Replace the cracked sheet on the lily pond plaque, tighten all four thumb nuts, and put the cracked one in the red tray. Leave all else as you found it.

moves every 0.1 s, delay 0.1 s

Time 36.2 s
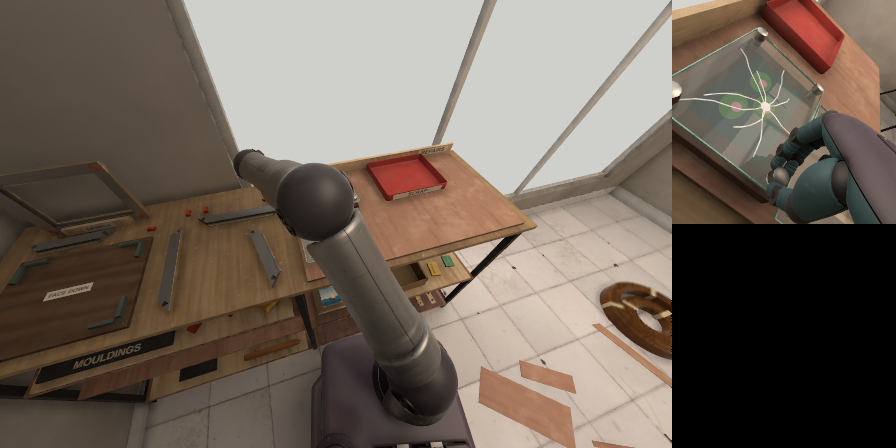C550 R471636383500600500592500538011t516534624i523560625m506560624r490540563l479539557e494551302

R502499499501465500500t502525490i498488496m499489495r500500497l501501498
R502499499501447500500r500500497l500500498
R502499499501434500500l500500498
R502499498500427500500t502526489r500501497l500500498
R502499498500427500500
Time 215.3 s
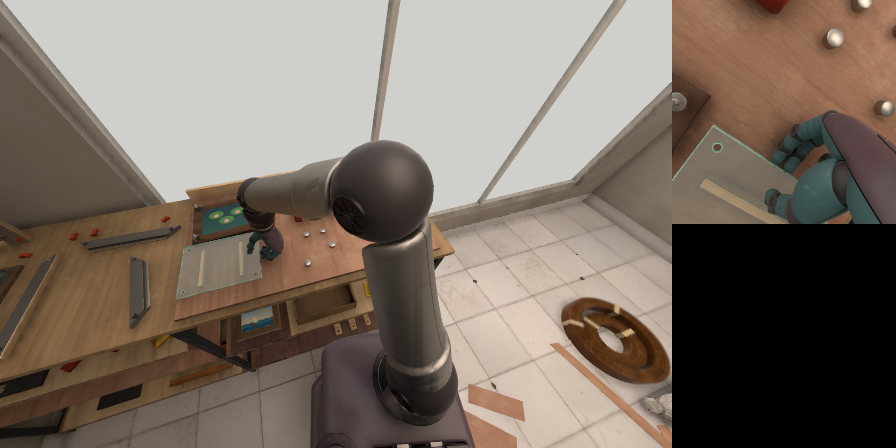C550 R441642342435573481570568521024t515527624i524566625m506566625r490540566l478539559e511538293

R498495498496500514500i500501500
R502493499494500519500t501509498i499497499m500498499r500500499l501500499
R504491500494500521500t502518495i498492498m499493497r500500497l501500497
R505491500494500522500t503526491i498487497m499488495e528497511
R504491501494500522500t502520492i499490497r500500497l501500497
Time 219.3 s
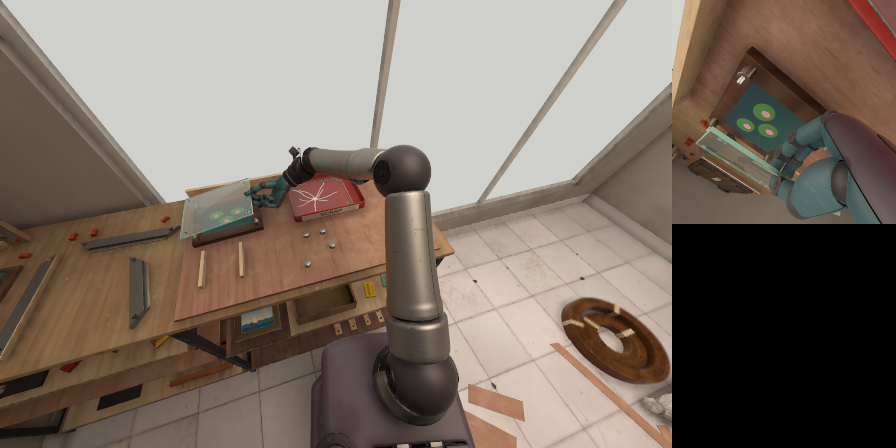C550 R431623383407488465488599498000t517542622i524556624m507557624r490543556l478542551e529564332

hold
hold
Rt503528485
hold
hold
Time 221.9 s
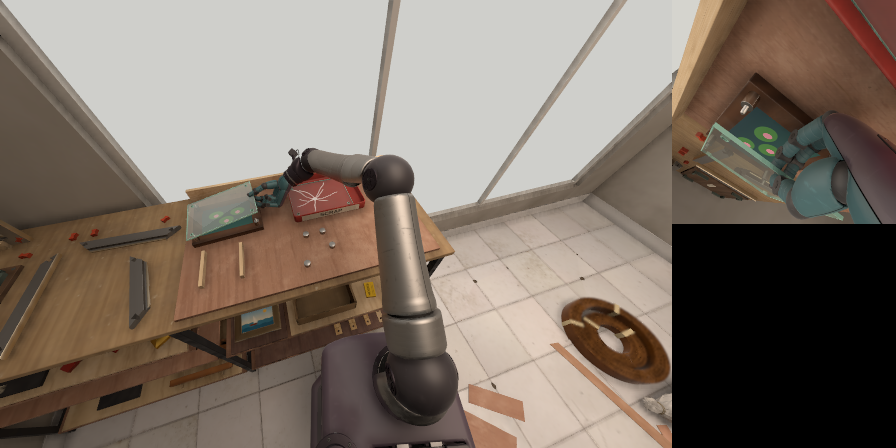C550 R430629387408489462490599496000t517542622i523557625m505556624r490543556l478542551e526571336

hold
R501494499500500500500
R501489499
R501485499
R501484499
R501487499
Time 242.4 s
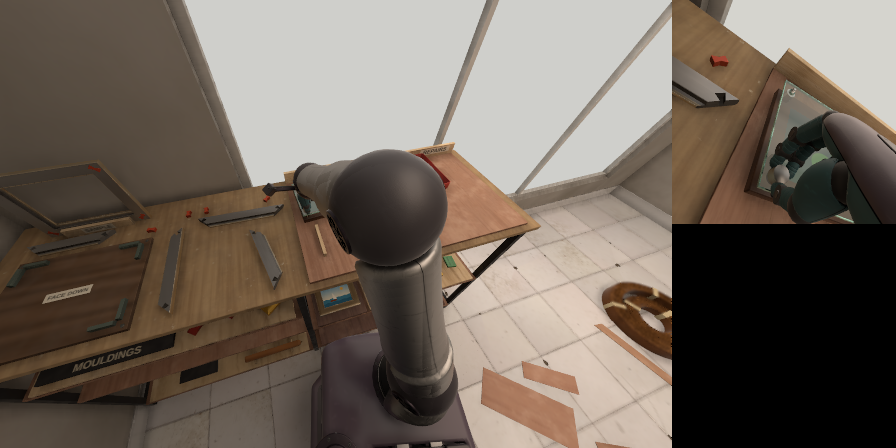C550 R476636380499600498487502599009t512536623i524561625m505559624r490543556l478542551e511536285

R499498500501560498500t508523491e432531481
R499498500501568498500
R499498500501574498500
R499498500502573498500
R499499500501561498500t507522491m500494497
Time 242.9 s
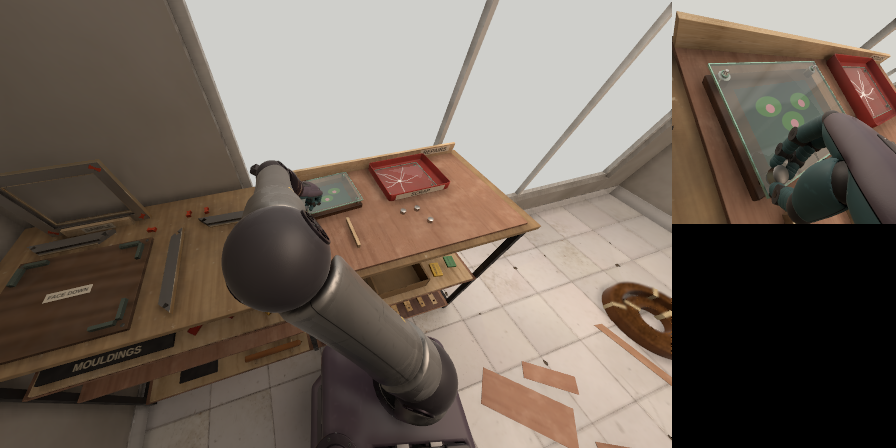C550 R476636380499600499564502577009t514535623i524561625m505558624r490543556l478542551e487547279

R499499500501546498500t505516495i498491497m500496498
R500498500500528499500t501505499i499497499m500499499
R501498499500513499500t500499500i500501500m500501500
R501496499500498499500t500497500i500503500m500503500
R501494499500483499500t501494500i500505500m500505500
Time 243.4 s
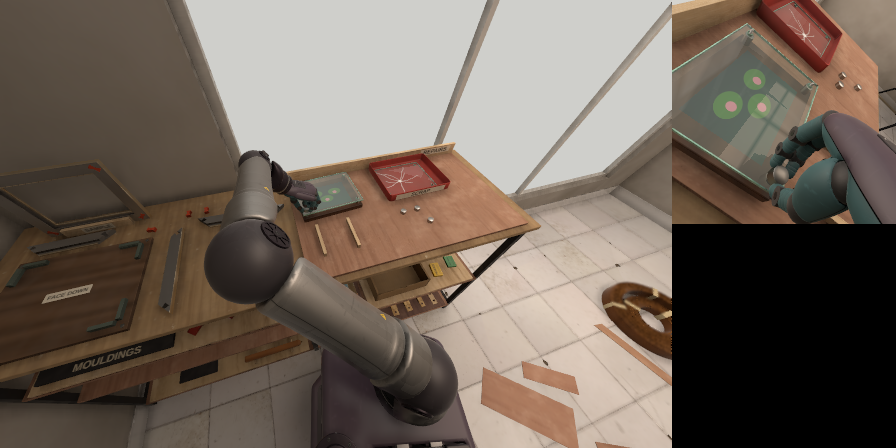C550 R475635380500600500593500537013t513533624i524562625m505560624r490543556l478542551e475559285

R501494499500462500500t502489500i500511500m501511500r500499502l500499501
R501495498499444500500i500507501m501509501r500498506l501498505
R502497498500431500500t501495501r500498505l500498504
R502498498500427500500
R501499498501431500500r500498503l501499503
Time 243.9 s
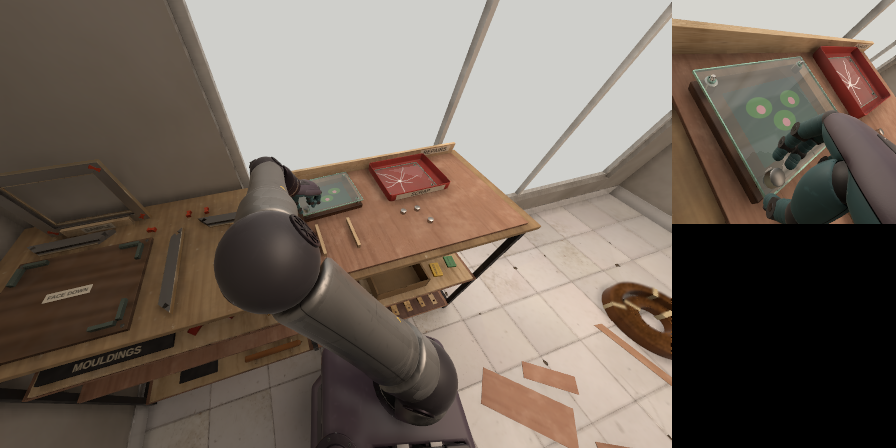C550 R476634381500600499557501582033t515522624i524571626m506571625r490541561l478540555e484549279

R500499498501437500500r500498503l501499503
R500498498501443501500r500499503
R500497499501448501500l500500502
R502496500501452501500r500501501e556488525
R502496500501455501500r500501501e549493525
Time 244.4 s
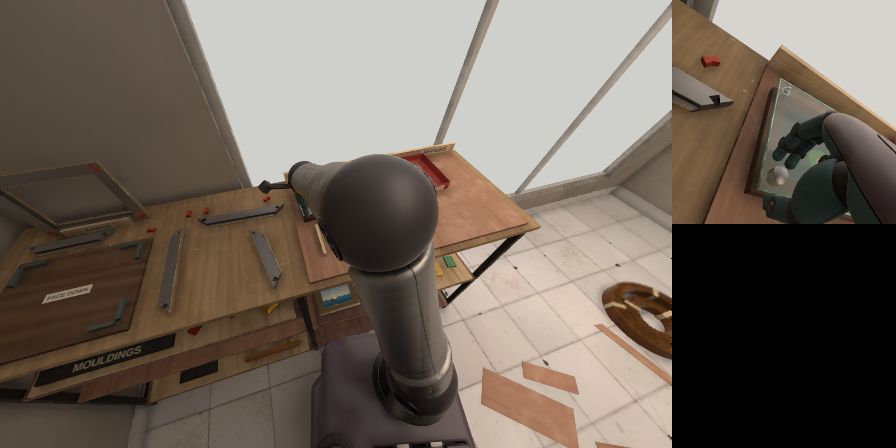C550 R475635380501600498481502598033t515523625i524571626m506571625r490539564l479538558e509536283

R502497500501455501500r500501501
R501497500501455501500r500501501
R501497501501454502500
R501497501501450502500
R501497501500441502500
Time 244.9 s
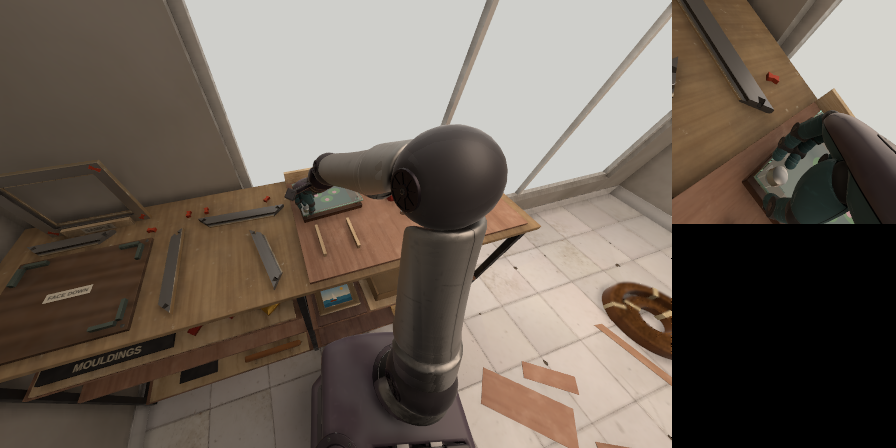C550 R476635380502600499430502571033t515523625i524571626m506571625r490540566l479539559e527535294

R501497500499432502500
R501497501499426502500
R501497501499423502500e513542562
R502499501499422502500
R503501500499428502500t500510500i499493500m500491500
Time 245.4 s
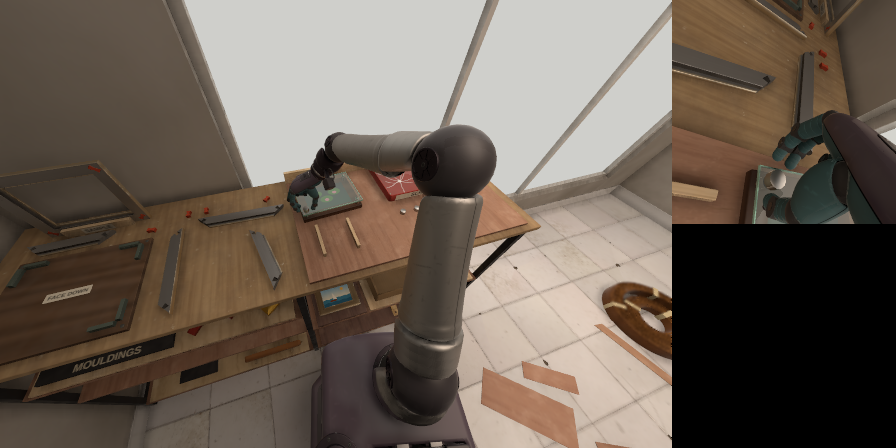C550 R475634381502600501401502489033t515523625i524571626m506571625r490540566l479539559e538545313

R503503500498441501500t500511500m500489500
R503504499498458500500t500506500i500493500m500495500
R503503499499476500500t500502500m500499500
Rt501506498i500496499m500499499
Rt502517494i499492497m500493497r500500497l500501498
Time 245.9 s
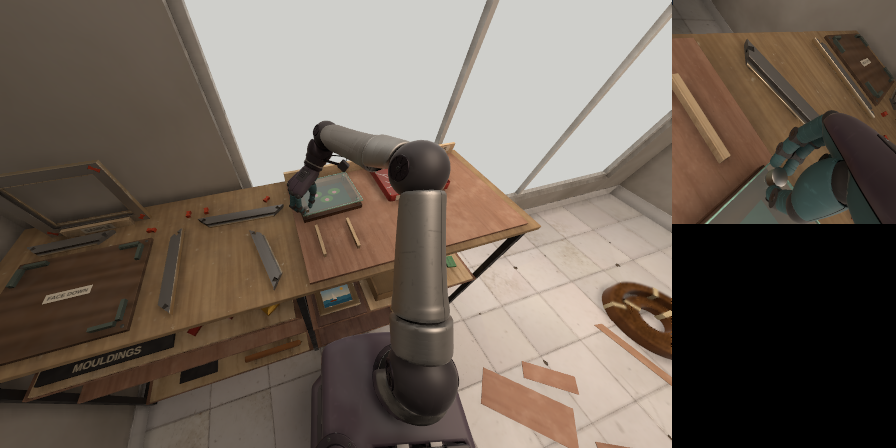C550 R475635380500600500428500431017t515531625i524563626m506563625r490540566l479539559e535559328

Rt503526489i498488495m500488494l501500497
Ri498488495m500488494l501501497
Rt503525490i498487496m499487495r500500497l501501498
R500498498500503500500l500500498
R500498498500510500500r500500497l500500498
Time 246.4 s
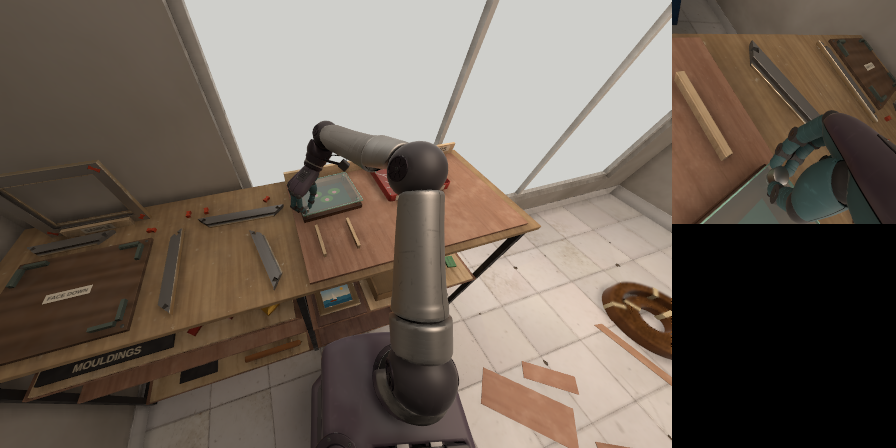C550 R476635381500600500429500430011t515535624i524560625m506561624r490540562l479540556e535560329

R501499498500523500500t502524490i497489496m500489495r500500497l500500498
R501499498500542500500t502521492i498491496m501491496l500501498
R500499498500559500500t502519493i498492497m501493497r499501497l500501498
R501499498500570500500t502517494i498493498l500501498e506455447
R501499498500576500500i498494498
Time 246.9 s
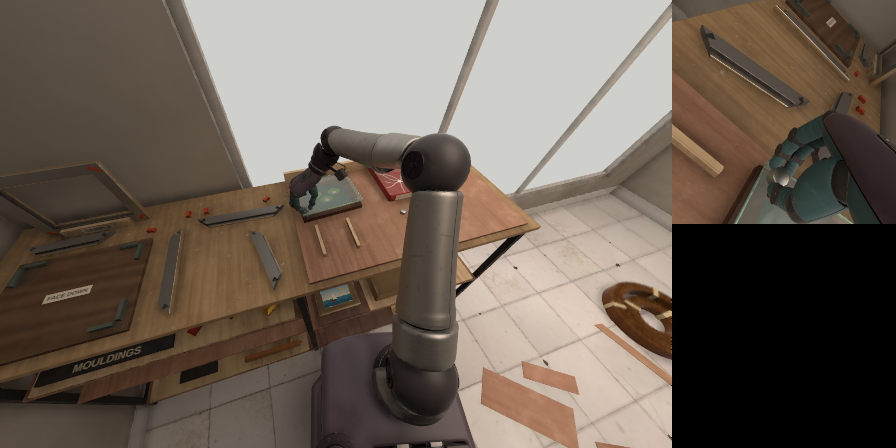C550 R475635380501600500406501466011t515534624i524559625m506560625r490541558l479541552e538553323

R501499498500578500500r500501499l500501499
R501499499501575501500t502516494m499494497
R501499499501567501500t502517494m499493497r500502499
R501499499502558501500t503520493i498492497m500491496
R501499499501552500500t504524490i498490496m500489495
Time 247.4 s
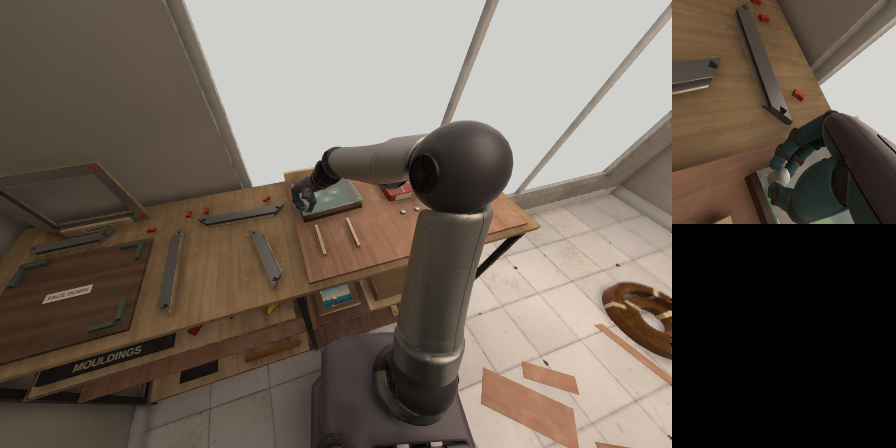C550 R475636380501600499418502558011t514534624i524560625m505561625r490543556l478542551e533538302

R501499499501547500500t504525490i498489496m500488495
R501499499501545500500e453497467
R500499499501544500500t503524490m500488494e452501470
R500499499501545500500
R501499500501547499500t503522491
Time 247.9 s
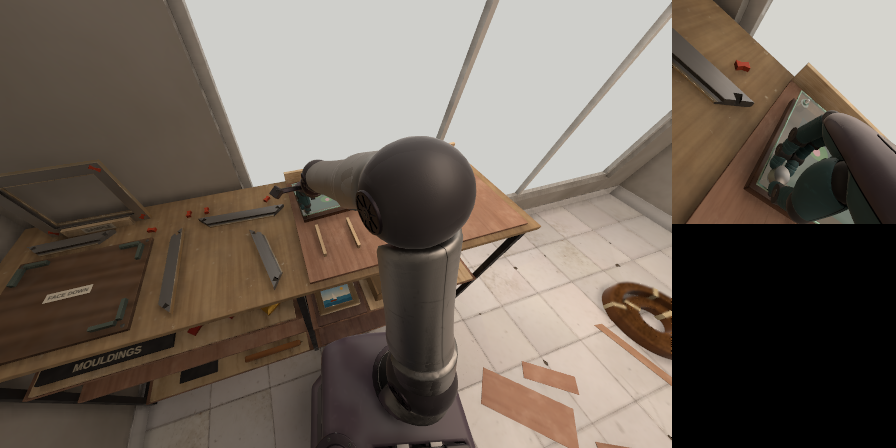C550 R475636380500600498467502594010t515535623i524560625m506561625r490543556l478542551e518535288

R501499500501549499500
R501498500501554499500
R501498500502562499500
R501498500502570498500
R501498500501575498500
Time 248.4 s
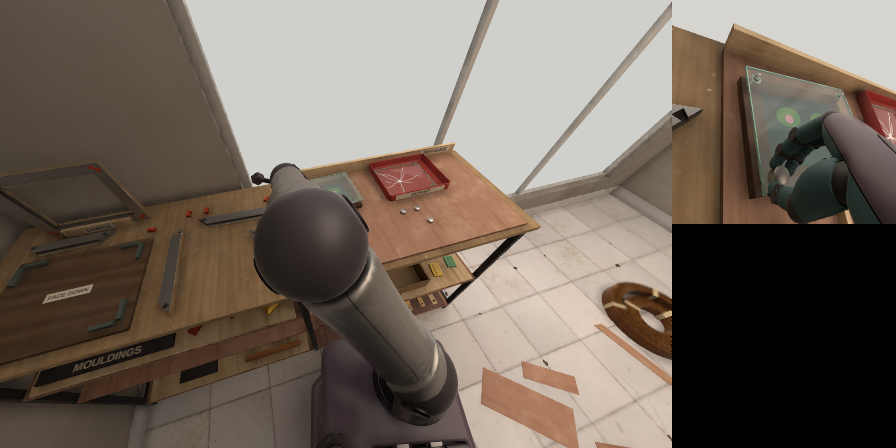C550 R475636380499600498535502594010t515535623i524560625m506561624r490543556l478542551e495542279

R501498500501571498500
R501498499501558498500
R501498499500541498500t501512496i499494498m499494497
R501498499500524499500t500501500i500499500m500499500
R502498499500508499500t500498500i500502500m500502500
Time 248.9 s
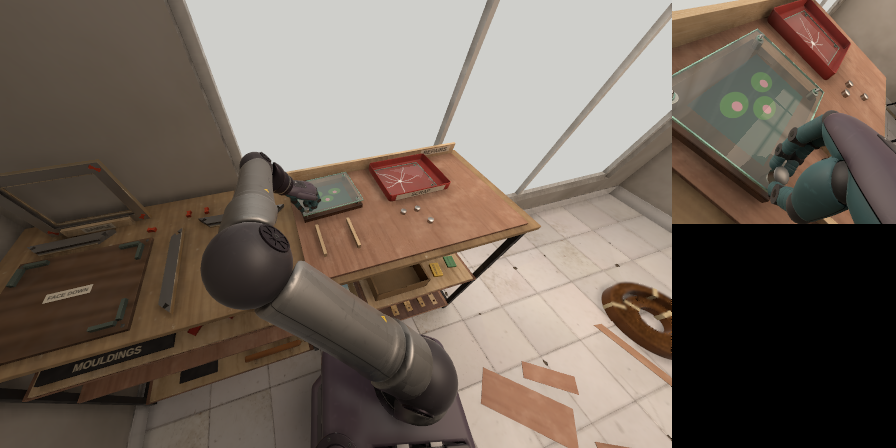C550 R475635381500600500591500541011t515534624i524560625m506561624r490543556l478542551e475558283

R501496499500493500500t500497500i500504500m501504500
R501496499500476500500t501491500i500510500m500510500r500499502l500499501
R501496498499456500500t501490500i499509500r500497503l501498503
R502497498500440500500t500493500m500505500r500498506l501498506
R502498498500429500500m500501500r500500504l500500504
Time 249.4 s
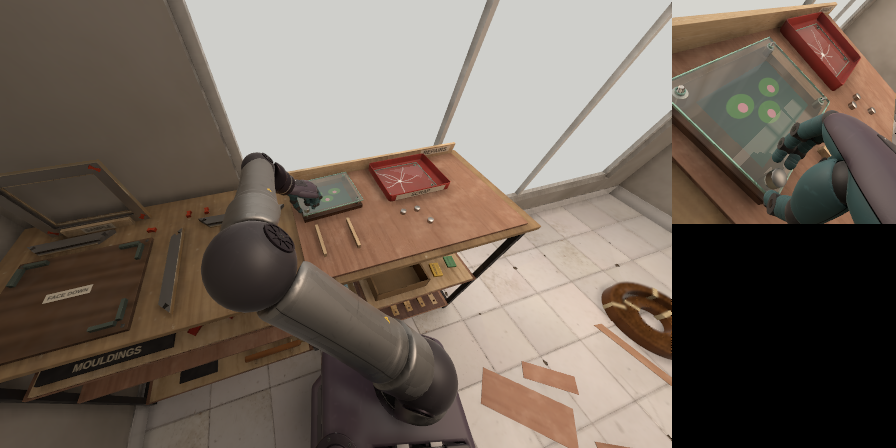C550 R476634381500600500580500560031t515524624i524570625m506571625r490541558l478540553e477556282

R501499497500427500500r500500503l500500502
R500499497500432500500r500500502l500500502
R500499498501438501500r500500502
R500498498501445501500r500500502
R501497499502450501500r500500502l500500502e562483524
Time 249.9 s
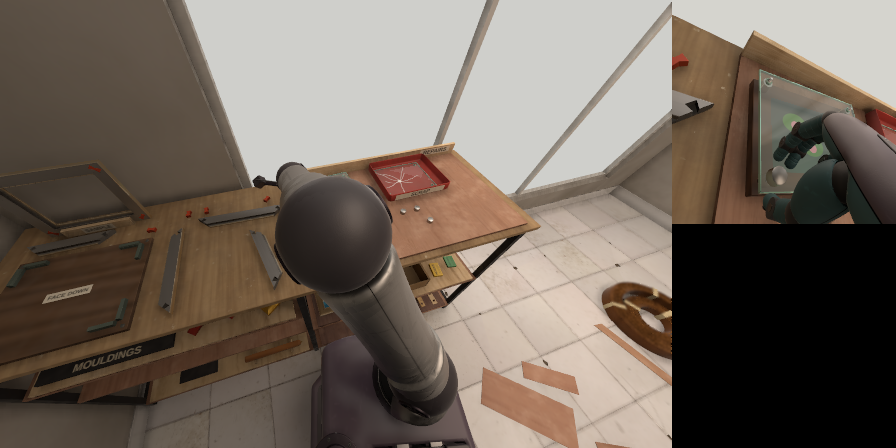C550 R475635380501600498504502600033t515522624i523571625m506571625r490541563l478540558e500539280

R501496500502453501500e554490524
R502496500502455501500r500500502e550495526
R502496501501455501500r500499501l501499501e548499529
R502496501501455501500
R501496501500454502500
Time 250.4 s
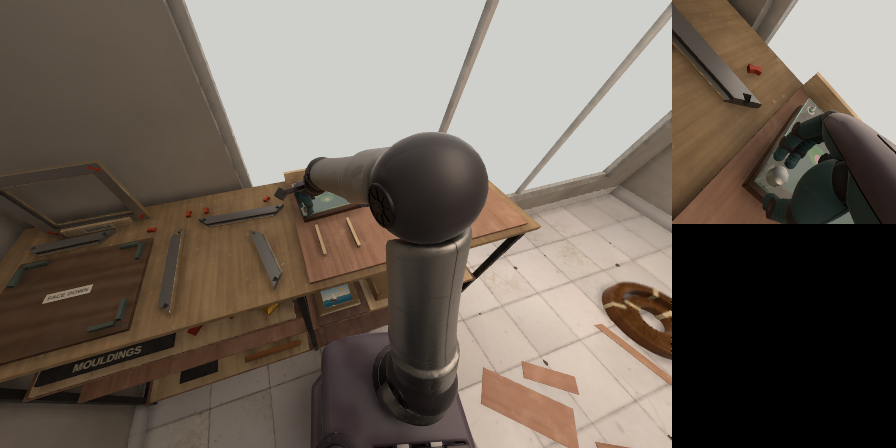C550 R476635380502600499445502584033t515522624i523571625m506571625r490540566l479539560e521535290

R500497500500447502500
R500497500499438502500
R501497500500430502500
R501497501499425503500
R502498501499423503500
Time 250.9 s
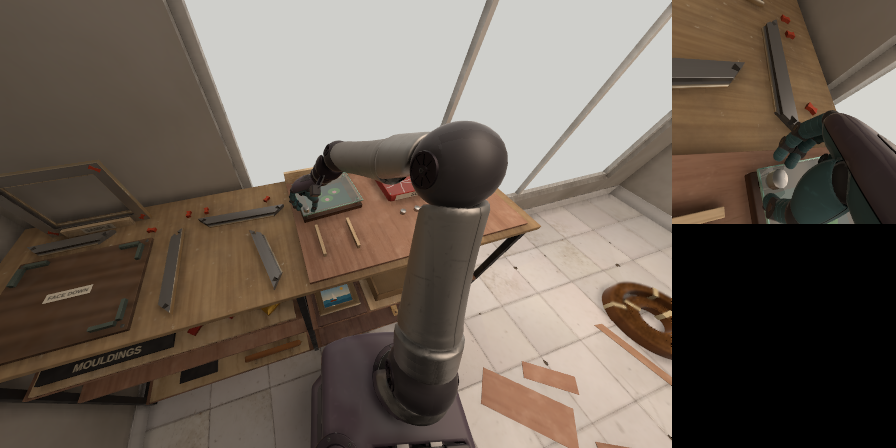C550 R475635380502600500403502523033t515522624i523571625m506571625r490540566l479539560e535540305

R502499501499423502500
R503501501499432501500t500511500i500489500m500489500e489547553
R503503500499446500500
R503504499499464500500t500501500i500499500m499500500
R502503499499480500500t501508498i500497499m500497499r500500499l500501498
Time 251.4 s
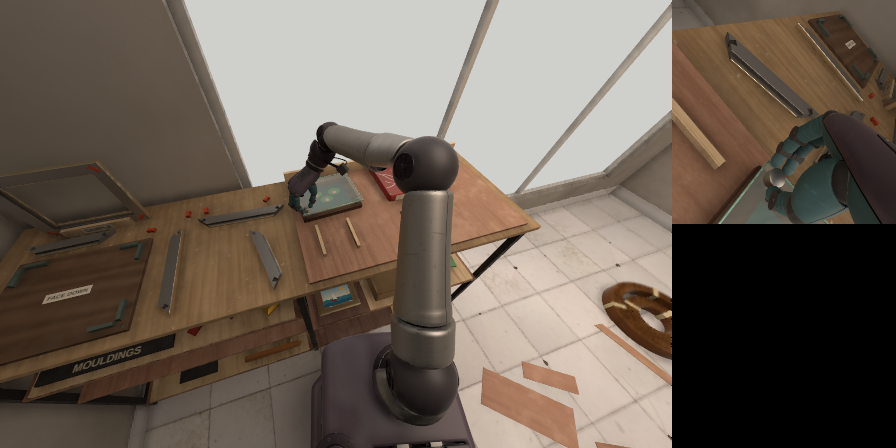C550 R475635381500600501421501439016t515531624i524562625m506562625r490540566l479539560e536556325

Rt502518494i499492497m500492497r500500497l501500497
Rt503528489i498485495m500485494l501500497
Rt502524490i498488496r500500497l501500497
Rm499489495r500500497
Rr500500497l500500498
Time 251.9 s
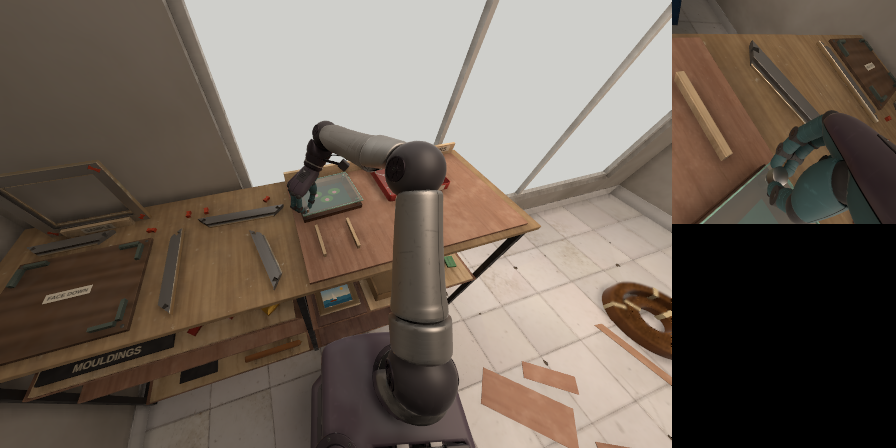C550 R475635381500600500429500430011t516534623i523561624m507561624r490540562l479539556e534560329

R501499498500505500500r500500497l500500498
R501499498500513500500r500500497l500500498
R501499498500529500500
R500499498500548500500r500501498l500501498
R500499498500563500500
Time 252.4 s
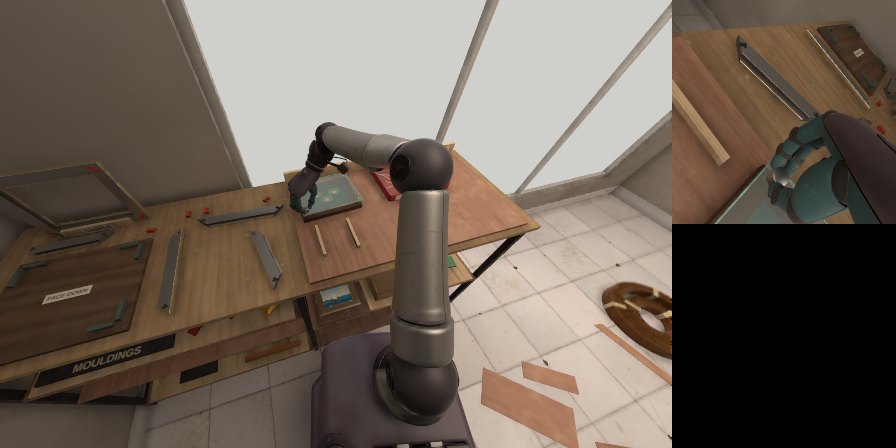C550 R475636380500600500419500442011t515534623i523560624m506560624r491540559l479539553e535558327

R500499498500573500500
R501499498500577500500t504524490r499501499l500501499
R501499498501578500500
R502499498501573500500
R502500498501564500500r500502499l500501499
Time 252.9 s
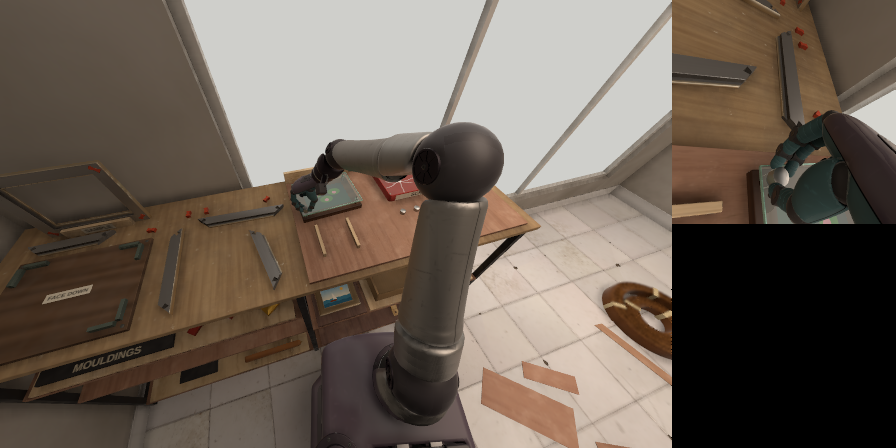C550 R475636380501600499405501531011t514534623i523560624m506560624r490541557l478541551e537542309

R502500499501556501500
R502500499501551501500
R501499499501548500500
R501499499501545500500e450499466
R501499499501544500500e449503468
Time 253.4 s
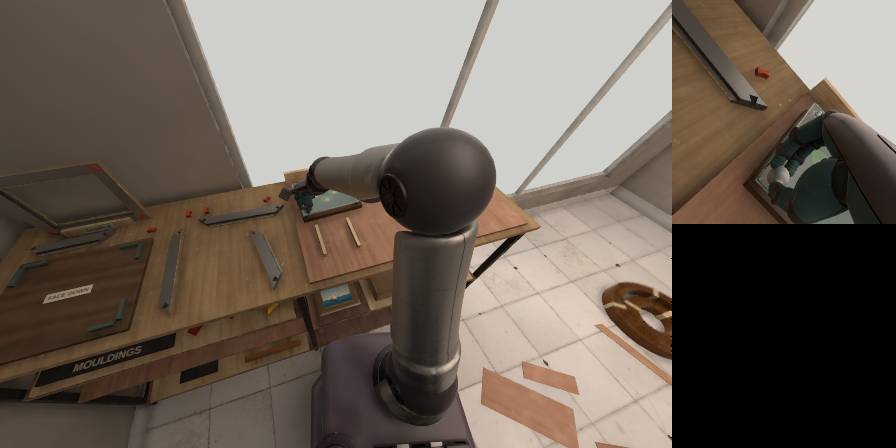C550 R475636380500600499449502586011t514535623i523560624m506561624r490543556l478542551e524535293

R501499499501546500500
R501499499501548500500
R502499499501551499500
R502499500501557499500
R502498500501565498500
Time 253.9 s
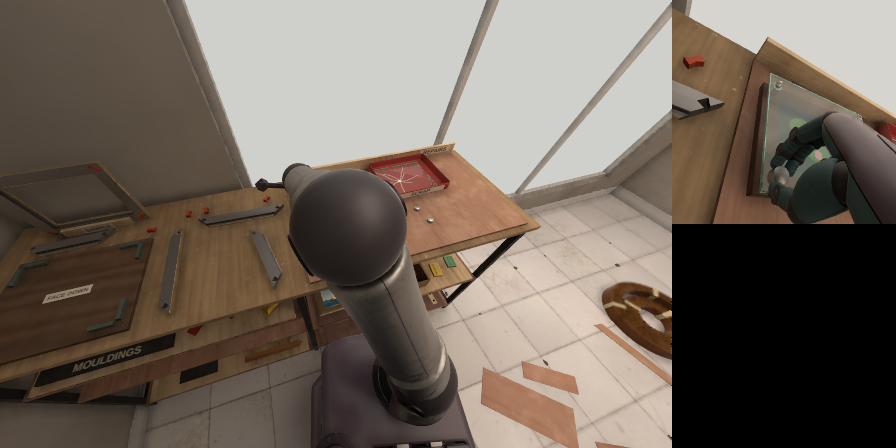C550 R475636380499600498508502600011t515535623i523561625m506561624r490543556l478542551e503538281

R501498500502572498500
R501498500502576498500
R501498500502568498500
R501498500501554499500t503521492i498490496m500491496
R502498500501535499500t501510497i499495498m500496498
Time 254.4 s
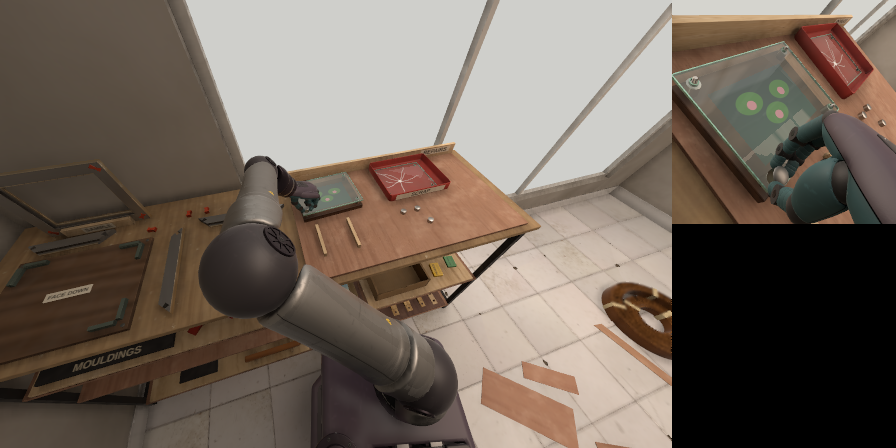C550 R475635381500600499583500556011t515535623i524561625m506560624r490543556l478542551e478555280

Rt500499500i500501500m500501500
R502497499500504500500t500498500i500503500m500503500
R502496499500490500500t500496500i500505500m500504500
R502495499500470500500t500492500i500509500m500508500r500498502l500499501
R502496499500451500500t500490501i500507501m500507501r500497504l501498505
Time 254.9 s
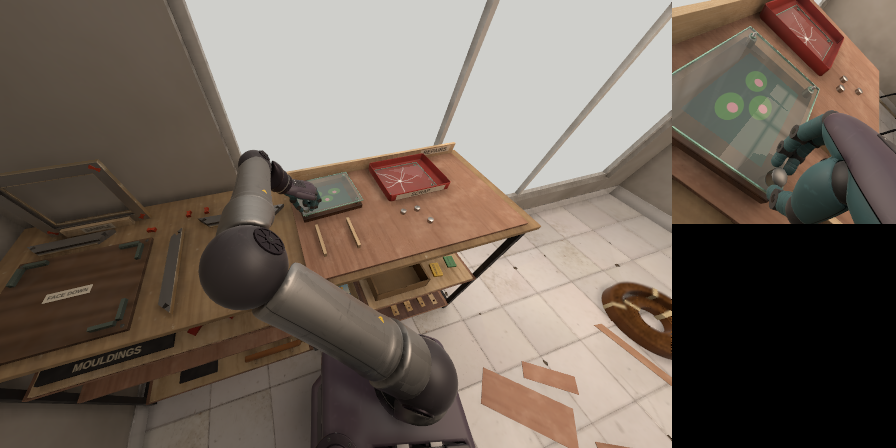C550 R475635381500600500591500542019t515530623i524565624m506564624r490543556l478542551e474560284

R501497498500436500500t500494501r500498506l500499504
R501498498500428501500m500502501l501498504
R501499497500428501500l501499505
R501499497501434501500r500500502l501499504
R501499498501440501500r500500502
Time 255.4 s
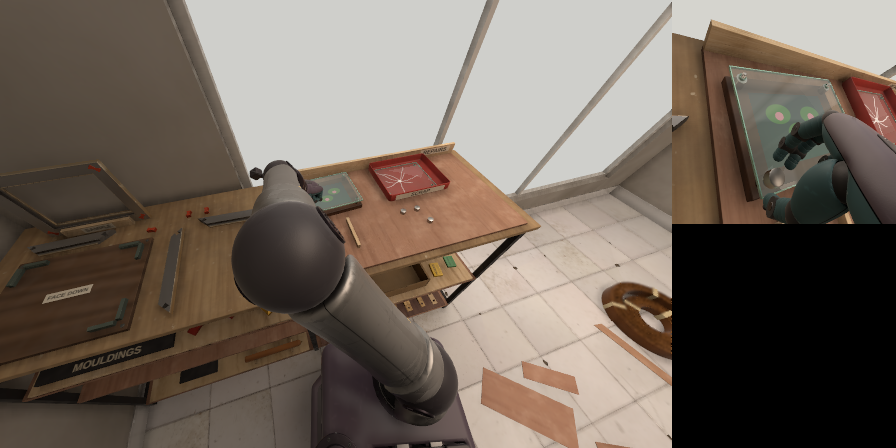C550 R476635381500600498530502595032t515523624i524571625m506570625r490540562l479539558e490544278

R500498498502446501500r500500502l500500501
R501497499502451501500r500500502e561484525
R501496500502454501500r500500502e553491525
R501496500502456501500e549496527
R501497500501455501500e547500530
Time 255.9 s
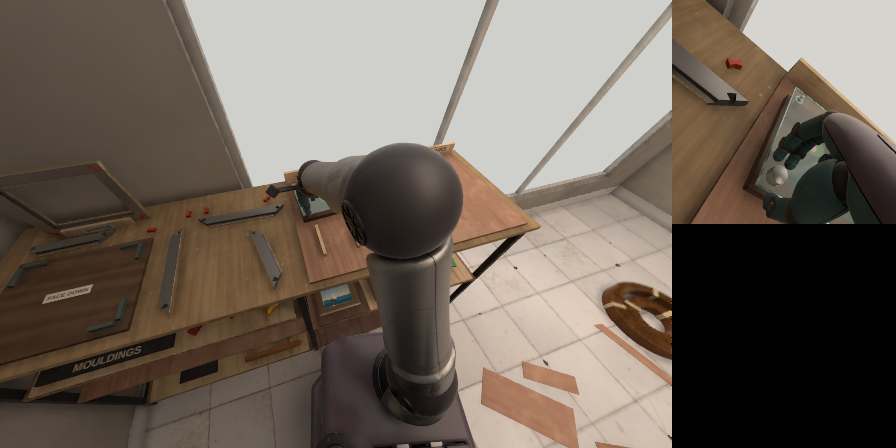C550 R475635380501600499463502593032t515523624i524571625m506570625r490540566l479539559e514535286

R501496501501454501500
R501496501500452502500
R501496501500445502500
R501497501500436502500
R501497501500428502500
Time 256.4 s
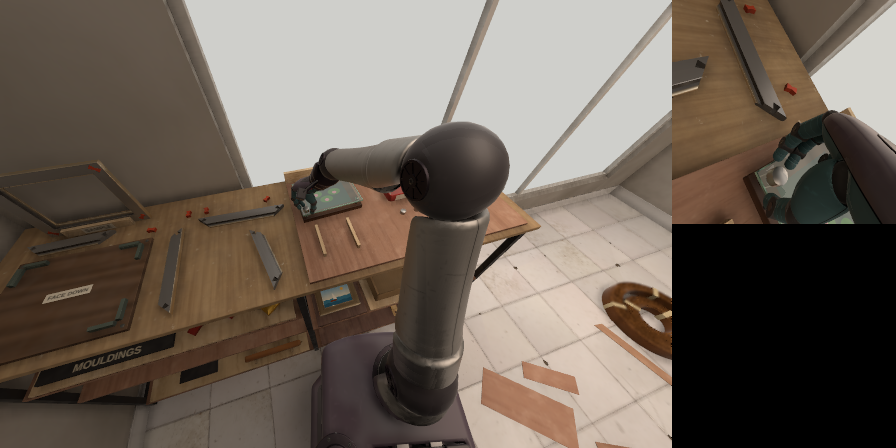C550 R475635380502600500415502553032t515523624i524571625m506570625r490540566l479539559e530537298

R501497500499424502500
R502498500499423502500
R503500500499424502500t500505500i500495500m500495500
R504502501499436501500t501503500i500498500m500499500
R504504500498451500500t501511498i500495499m500495498r500500499l500500499
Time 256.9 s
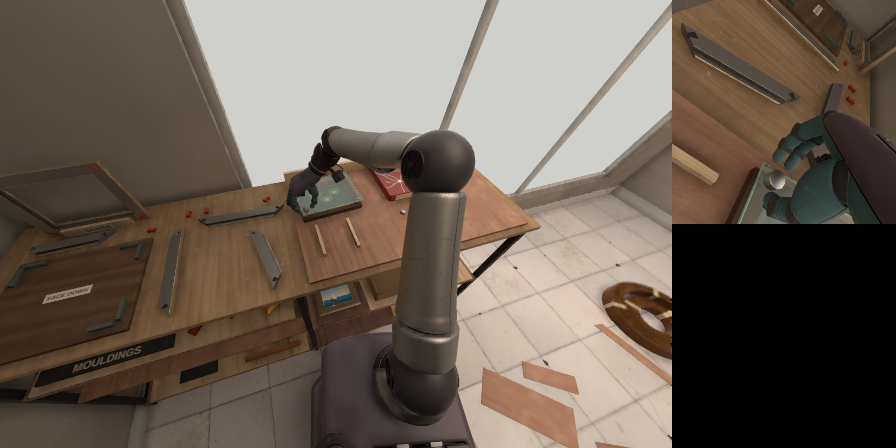C550 R475634380500600501409501458028t515525624i524568625m506568625r490540566l479539559e537550319

R503504500499469500500t500504500i500495500m500495500r500500501l500500501
Rt500503500m500496500r500500501
Rt500501501i500496500m500497501r500500501
Rt500503500i500496500m500496500
Rt500501500i500499500m500499500l501500499
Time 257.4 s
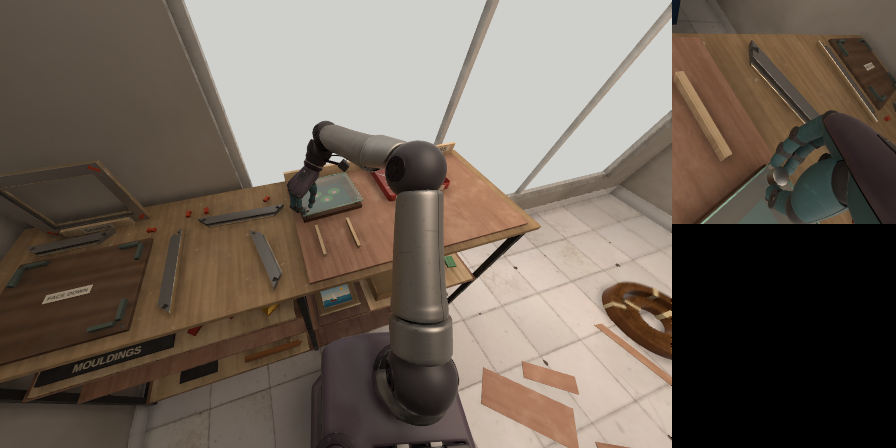C550 R475635381500600500429500430017t515531624i524563625m506563625r490540567l478539560e534560329

Rt501510497i499494498m500495498r500500498l501500498
Rt502520492i498490496m500491495r500500497l501500497
Rt502525489i498487495m500488494r500500497
Rt502523490r500500497l501500497
R502499499t501517494i498489497m500491497r500500497
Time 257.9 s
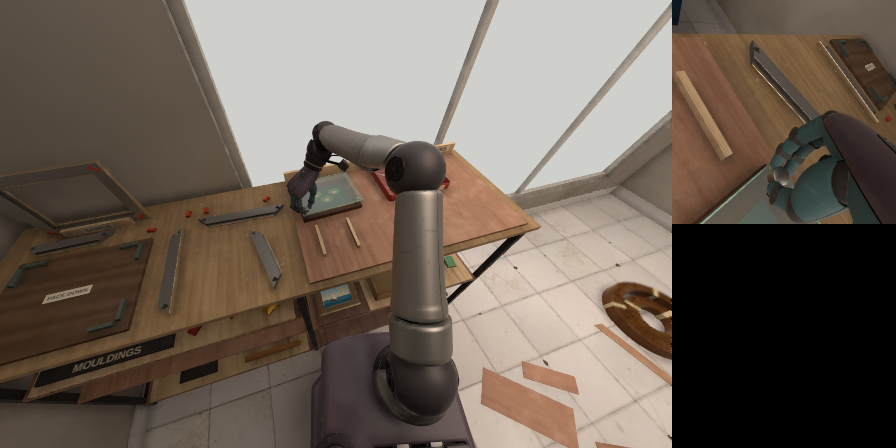C550 R475636381500600500429500429011t516535623i524561625m506561624r490540564l479539557e534560329

Rt501515495i498490497r500500497l501500497
Rr500500497
Rr500500497l500500498
Rt501517494m499490496l500501498
Rt501520492i498489496m499489495r500501498
Rt502523491i498487495m499488494l500501499
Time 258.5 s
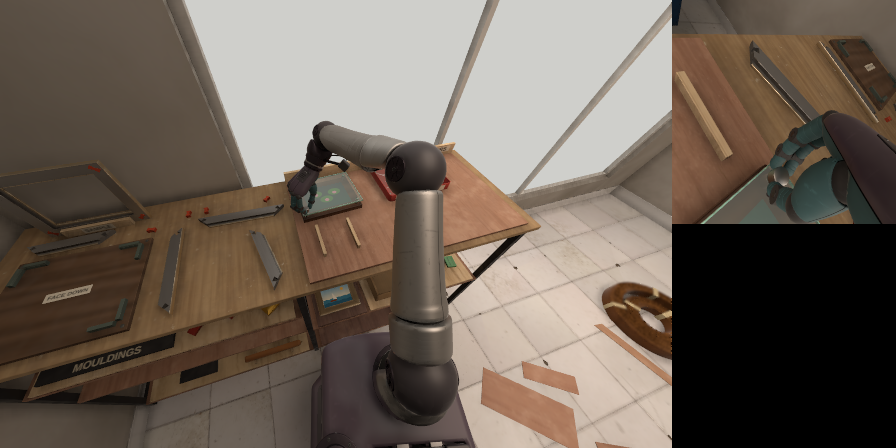C550 R476636381500600500429500429012t516534623i524560625m506561625r491540558l479540553e534560329

R501499499500504500500t502524490m500487494r499501498l500501499
R501499499500511500500r499501499
R501499498500525500500t502521492i497489496m500488495r499501499l500501499e506482484
R501499498500544500500t501515495i498492497m499491496r500501499
R501499498500561500500r500501499l500501499
R502499499500571500500t502516494r500502499
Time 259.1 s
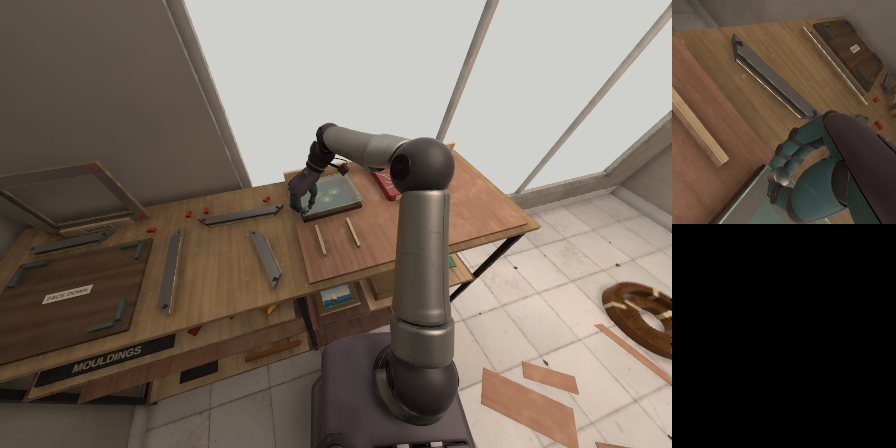C550 R475636380500600500416500445011t515534623i524560625m506561625r490541557l479541551e536555325

R502499499500575500500
R502499499501577500500
R502499499501573500500t503519493i498491497m500490496
R502499499501565500500t504522491i498489496m500489495
R502500499501557500500t504524490i498488495m500488494
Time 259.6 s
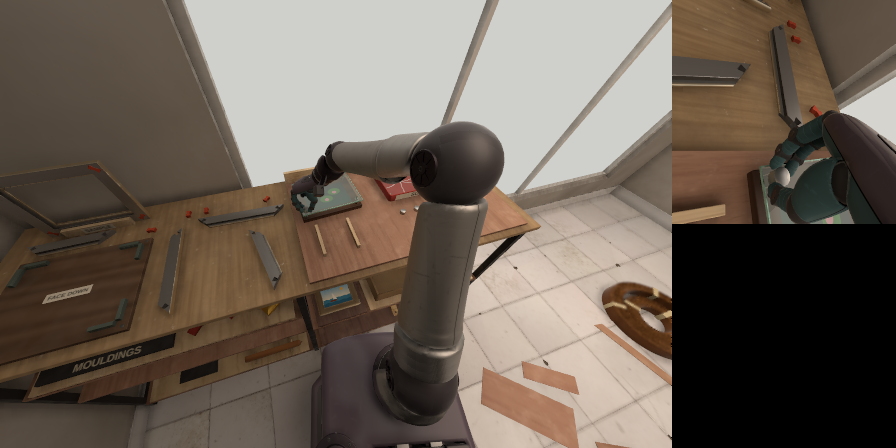C550 R475636380501600499407501537011t515534623i524559625m506561625r490543556l478542551e535540305

R502500499501551500500
R502499499502547500500m499487494
R502499500502545500500
R502499500501543500500e450503470
R502499500501544499500
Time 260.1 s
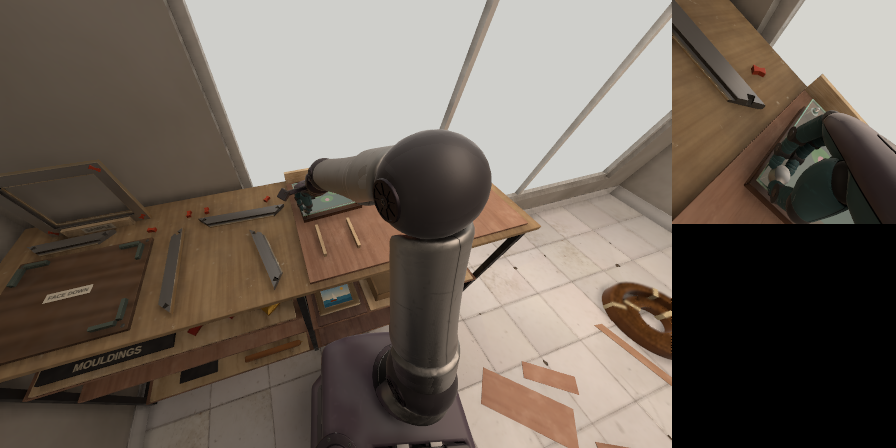C550 R475636380500600499453501588010t516536623i525560625m506562625r490543556l478542551e520535290

R502499500501547499500
R502499501501549498500
R502498501501555498500
R502498501501563498500e427539483
R502498501501571498500
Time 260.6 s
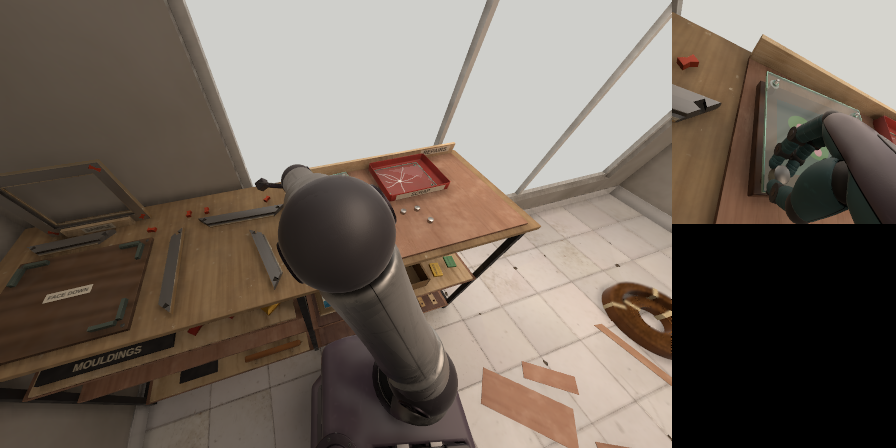C550 R475636380498600499512502599009t517535623i525559624m505561624r490543556l478542551e498540280

R501498500501575498500
R499498500501569498500
R499498499500556498500
R499498499500538498500t500512496i498494498m500494497
R500498498499522498500t501500500i501500500m500499500
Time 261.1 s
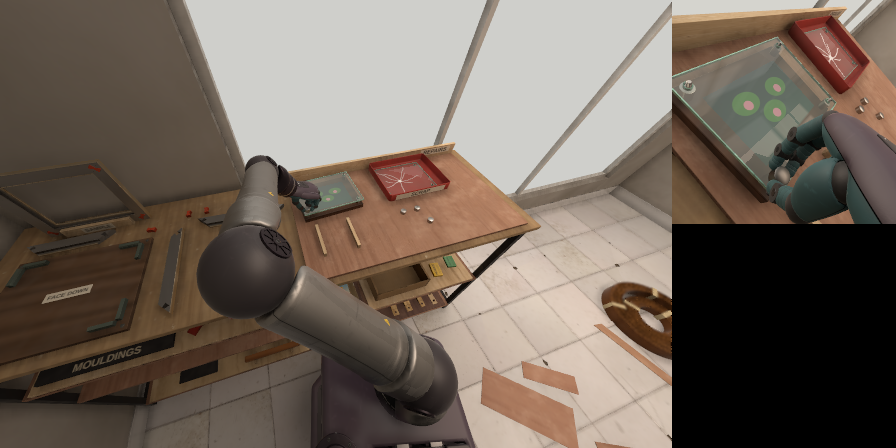C550 R476636381499600500585501552009t517535623i525559624m505561624r490543556l478542551e476557281

R500497498499506499500t500498500i500502500m500502500
R500496498499492499500t501496500i500504500m500503500
R501496498500474500500t500490500i500509500m500508499r500499502l500499501
R501496498500454500500t499490501i500510501m501509500r500497503l501497503
R501497498500438500500i499507501m501506501r500498506l501498505
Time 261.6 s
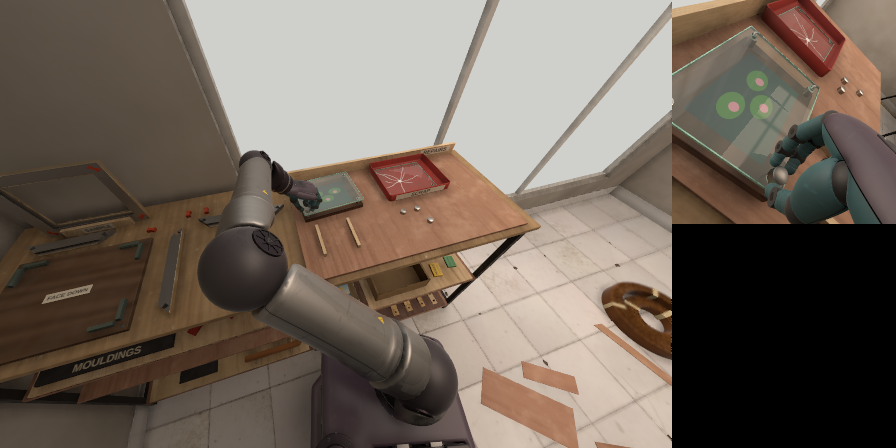C550 R476635381500600500590500544020t517530623i525564625m505565625r490543556l478542551e474560283

R502498498500428500500t499497501m501502501r500499504
R501499498500428500500t499499500l500500502
R501499498501434500500r500500502l500500503
R500499498501440501500
R500498498501446501500r500500502l500500503
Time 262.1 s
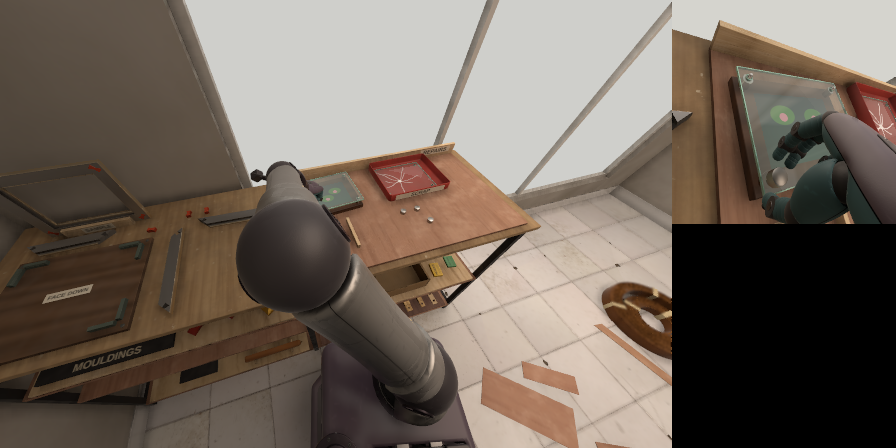C550 R476635381500600498526502597033t516523624i524571626m506571625r490541562l478539556e494542278

R501497499501451501500r500500502e562482525
R501496500502454501500r500500502e555489525
R502496500502455501500r500500502l501500501e550494526
R502497500501455501500
R502497500501455501500
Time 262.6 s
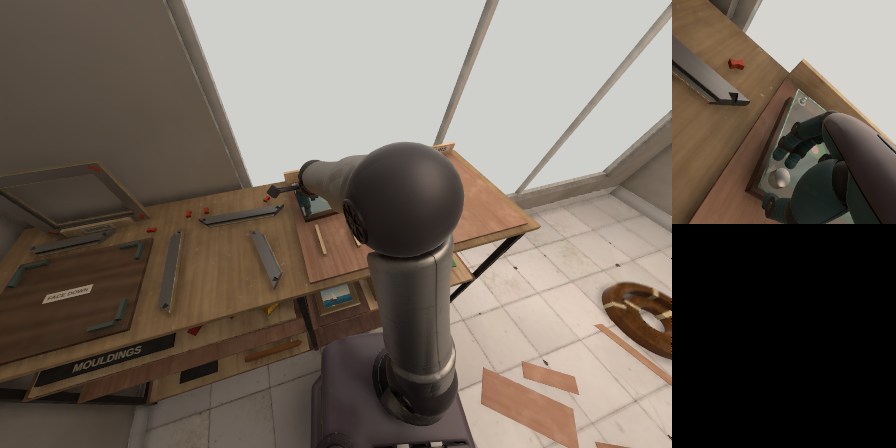C550 R476635380501600499461502592033t516523624i524571626m506571625r490541565l478539559e516535287

R501497501501454502500
R500497501500447502500
R500497501500438502500
R501497501500430502500
R502497501499425502500
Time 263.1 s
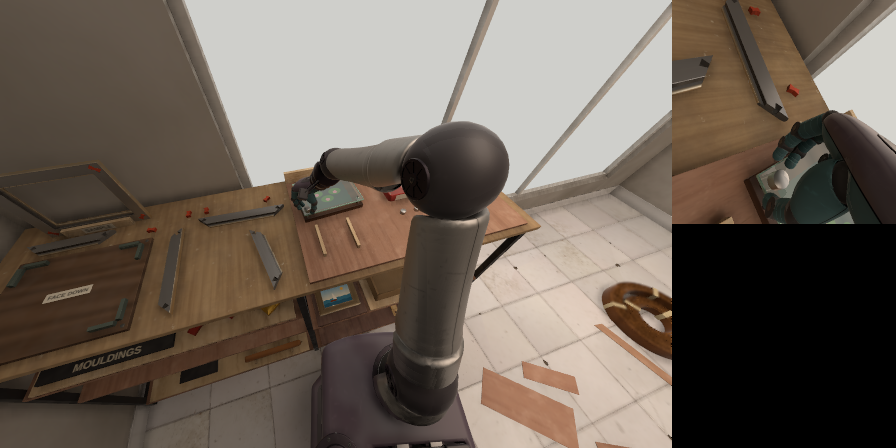C550 R476635380502600500413502550033t516523624i524571626m506571625r490541566l479539560e532538301

R502498500499423502500e509543562
R503499500499422502500i499498500m500499500
R503502500499431501500t499511500i499489500m500489500
R503504500499446501500t500507499i499496499m500496499l500500499
R503504500499464500500t500504500i500495500m500495500l500499500
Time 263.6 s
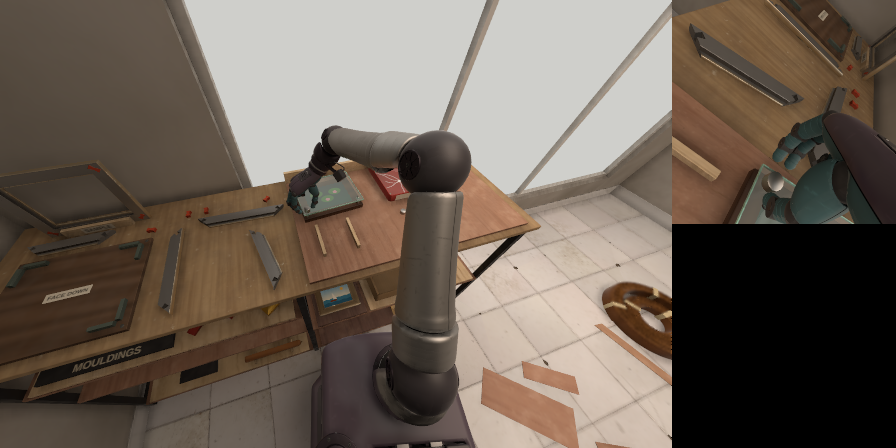C550 R475634381500600501411501455029t515525624i524568626m506569626r490541566l479539560e536552322

Rt500502499i500497499m500498499l500499500
R501501499499491499500t501513497i499492498m500492498r500500498l500500499
Rt502523492i498488496m500489495r500500497l501500497
Rt503525491i498488496m499489495
Rt503524491i498487496r500500497l501501497
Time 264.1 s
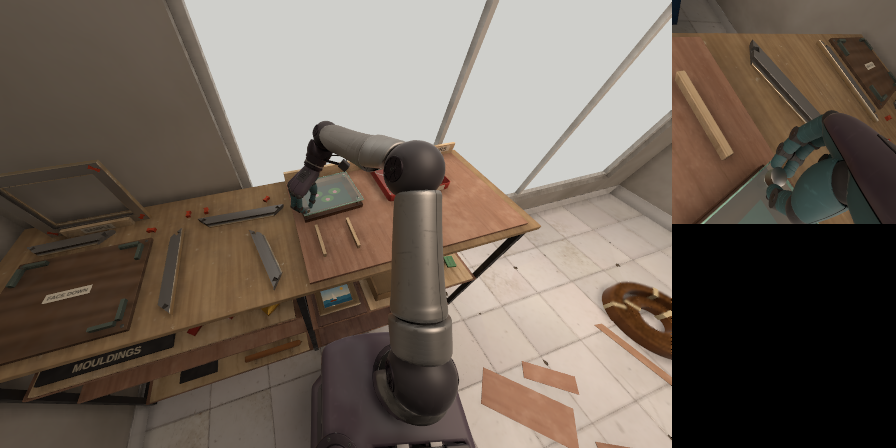C550 R476636381500600500429500430013t515532623i523561625m506559623r490540564l479539558e533559329

Ri498487496r500500497
R500499498500505500500m500492497l500500498
R500499498500513500500t503524490r500500497l500500498
R500499498500530500500m500493497l500500498
R500499498500549500500
